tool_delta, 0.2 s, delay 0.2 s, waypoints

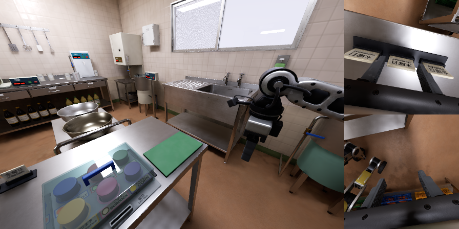R 241 260 274, 0 100 0, 65 0 76, 69. L -642 376 229, 0 100 0, 69 0 73, 68. Base. Camera 432, 0 45 89, 100 0 0

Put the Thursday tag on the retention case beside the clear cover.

R500499500499499500500 L500500500500500501480 B500500500
